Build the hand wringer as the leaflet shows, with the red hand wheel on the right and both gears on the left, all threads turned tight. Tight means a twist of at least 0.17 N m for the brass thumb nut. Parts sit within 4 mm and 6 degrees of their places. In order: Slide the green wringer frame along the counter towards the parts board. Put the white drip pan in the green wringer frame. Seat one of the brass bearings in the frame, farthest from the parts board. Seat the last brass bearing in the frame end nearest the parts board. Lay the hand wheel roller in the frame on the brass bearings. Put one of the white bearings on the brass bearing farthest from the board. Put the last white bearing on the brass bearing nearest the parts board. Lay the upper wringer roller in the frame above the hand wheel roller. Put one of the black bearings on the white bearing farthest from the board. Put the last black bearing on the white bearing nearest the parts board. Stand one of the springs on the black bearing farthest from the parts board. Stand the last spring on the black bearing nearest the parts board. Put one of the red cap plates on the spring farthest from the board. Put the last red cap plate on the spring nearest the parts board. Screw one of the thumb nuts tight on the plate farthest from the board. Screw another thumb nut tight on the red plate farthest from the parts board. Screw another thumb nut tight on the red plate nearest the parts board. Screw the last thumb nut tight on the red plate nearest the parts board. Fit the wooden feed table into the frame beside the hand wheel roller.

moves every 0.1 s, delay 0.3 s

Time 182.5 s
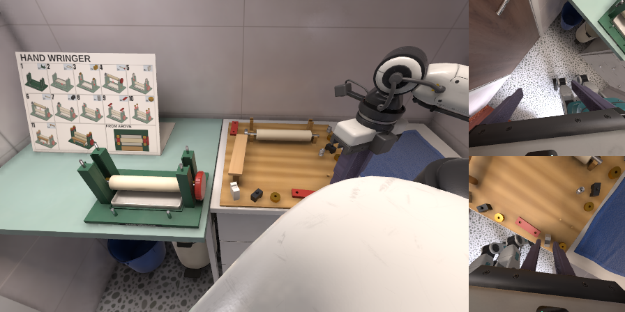C542 R565598334500600499594500534032e621539286 L403542221500600500567500574128e415488147 E452542

hold
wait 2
R501507500500501500500
R502513501
R501513501500501500500
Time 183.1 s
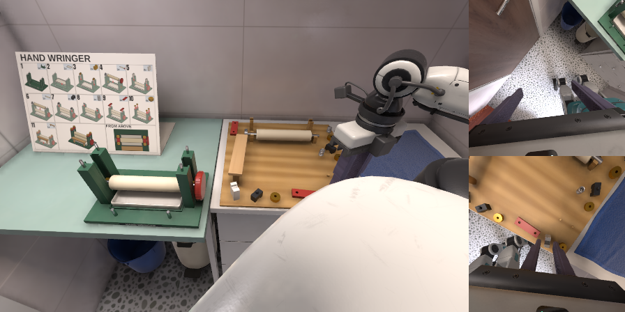C542 R564599334500600500594500534032e621539285 L403542221500600500567500574128e415488147 E452542

R500509500
R500505500
hold
hold
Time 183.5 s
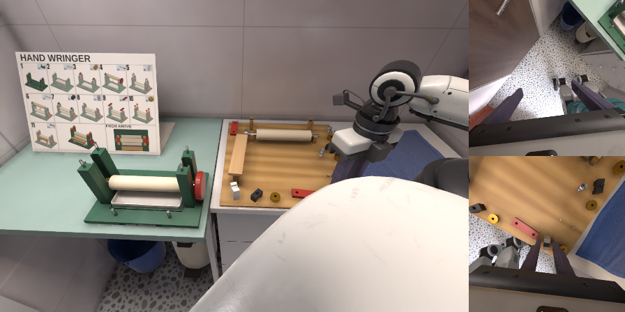C542 R565603334500600500594500533032e621538285 L403542221500600500567500574128e415488147 E452542

R500500500500500500475
hold
hold
hold
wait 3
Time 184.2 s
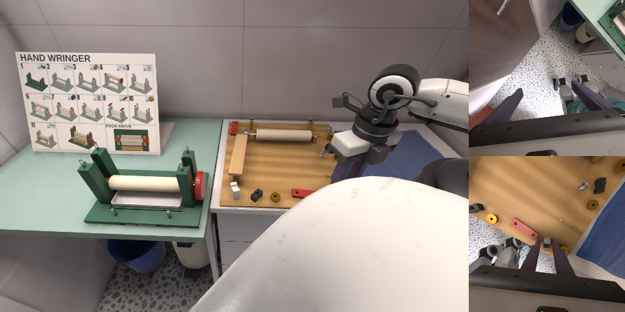C542 R565604334500600500594500533032e621538284 L403542221500600500567500574128e415488147 E452542

hold
R498493500
R495486500e498503507
R485484500499501500500
R474483501499502500500
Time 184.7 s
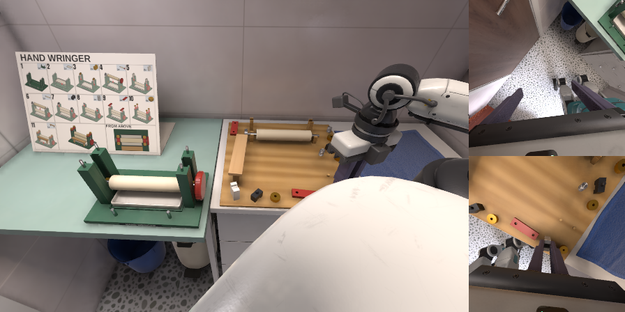C542 R565604334500600500594500533015e621538284 L403542221500600500567500574128e415488147 E452542

R463480501500503500500
R456477501500504500500
R454476501500504500500
R453475501500504500500
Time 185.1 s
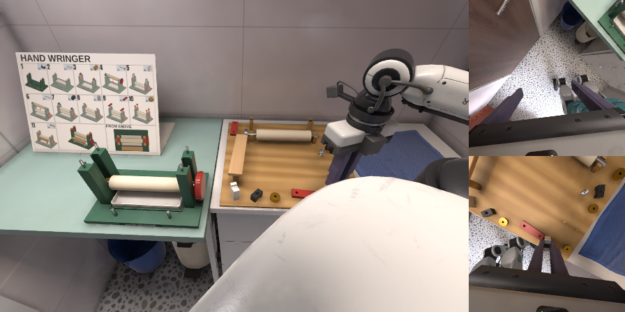C542 R559598335500600500595500531015e619539292 L403542221500600500567500574128e415488147 E452542

R453475501500504501500
R453475501499504501500
R453476501499504500500
R453476501500504500500
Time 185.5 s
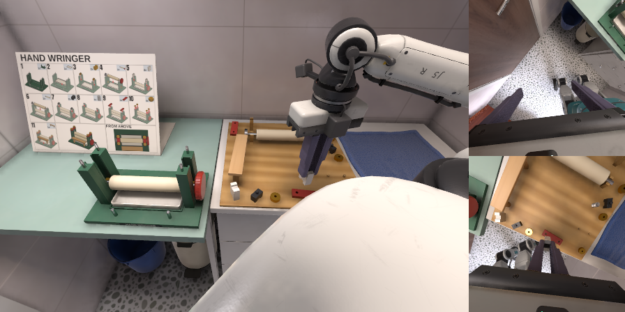C542 R539587335501600500597499526015e609537314 L403542221500600500567500574128e415488147 E452542

R452478501500503501500e447492534
R451479501500503501500
R450481501501504500500
R450484501501504500500e448482517
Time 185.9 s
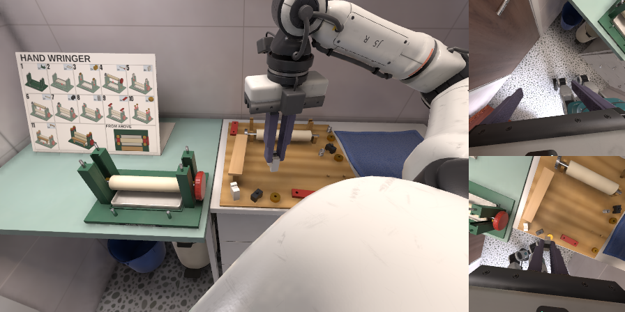C542 R518576335501600499598499520015e588535335 L403542221500600500567500574128e415488147 E452542

R449486501500504501500e455476510
R448487501500504501500e458470504
R448490501501504501500e458469500
R448492502501504501500e457477498
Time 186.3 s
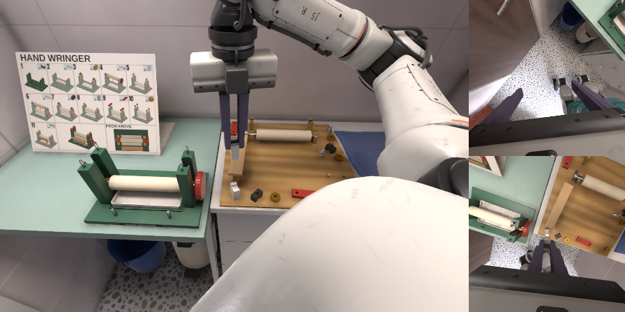C542 R497568335501600500599499514015e565530346 L404542221500600500567500574128e415488147 E452542

R448494502500504501500e454485496
R447497502500503501500e454491494
R446499502501503501500e453493491
R446500502501504501500
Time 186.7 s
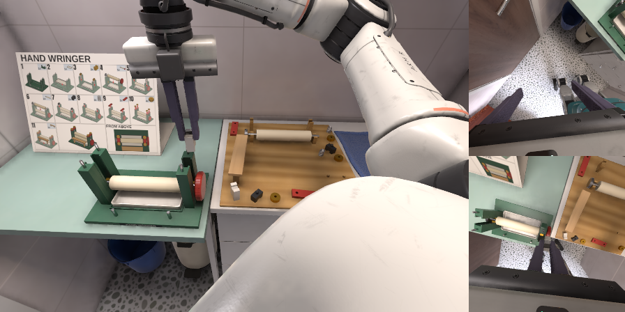C542 R474563335501600500600499508015e545518346 L403542221500600500567500574128e415488147 E452542

R446500502501504502500
R447501502500503502500
R448502502500503501500
R450503502501503501500
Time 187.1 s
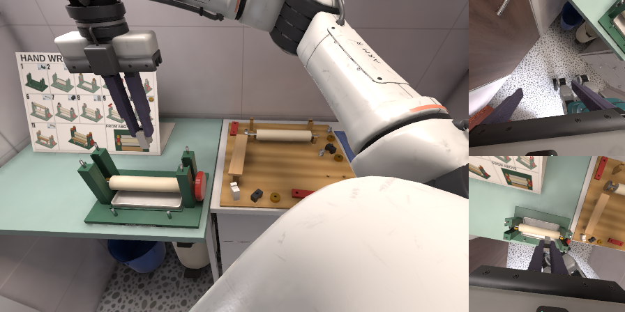C542 R451562336502600499600498502015e522514342 L403542221500600500567500574128e415488147 E452542

R459509502501503501500
R470516503501502501500
R484520503
R494518502
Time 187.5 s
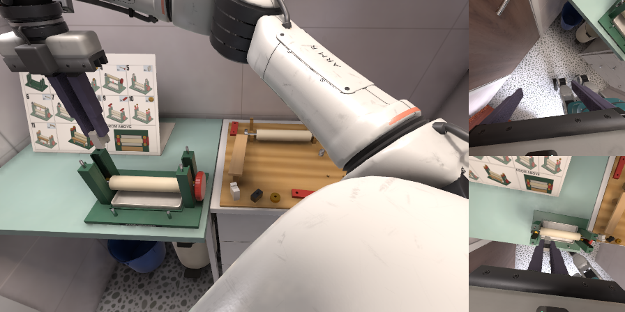C542 R429562336501600499600499497015e501513330 L403542221500600500567500574128e415488147 E452542

R499511502
R500504501
hold
hold
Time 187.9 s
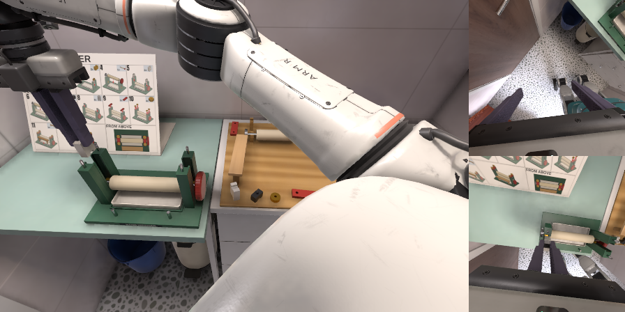C542 R420570336500600500600499495015e493517325 L403542221500600500567500574128e415488147 E452542

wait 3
R500501500
R501503500
R501505500
R500505500
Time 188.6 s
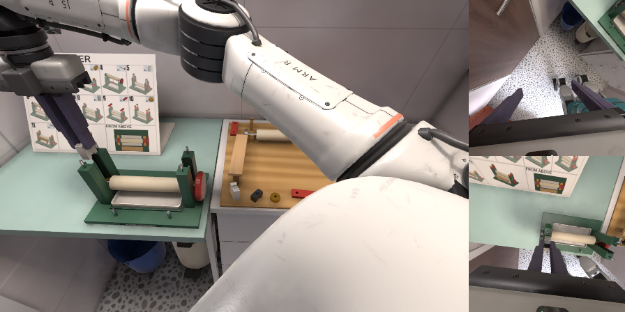C542 R420571336500600500600500495015e493518326 L403542221500600500567500574128e415488147 E452542

R500506500
R500506499
R500506500
R500507500
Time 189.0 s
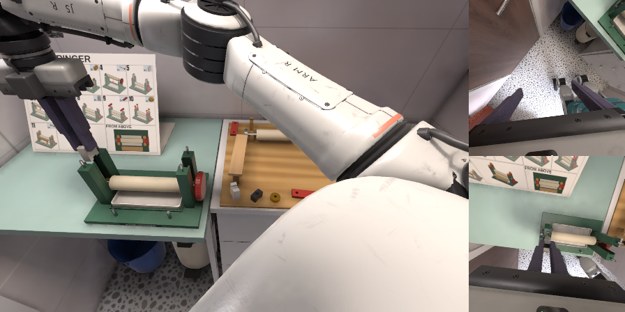C542 R420572336500600500600500495015e493518326 L403542221500600500567500574128e415488147 E452542

R500506500
R500505500
R500505500
R500505500
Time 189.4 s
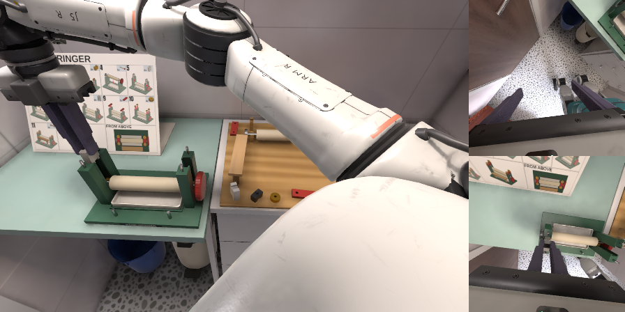C542 R420575336500600500600500495015e494520327 L403542221500600500567500574128e415488147 E452542

R500506500
R500506500
R500505500
R500503500
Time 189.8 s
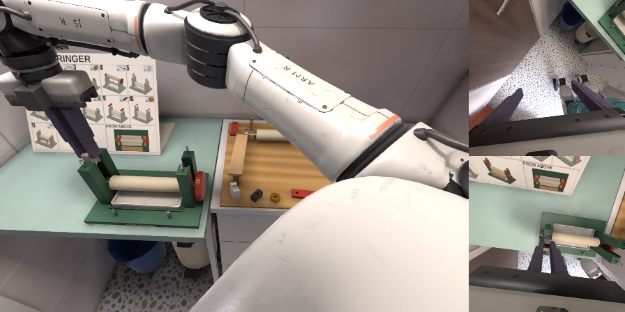C542 R420577336500600500600500495015e494521328 L403542221500600500567500574128e415488147 E452542

hold
hold
hold
R500500500500500500511
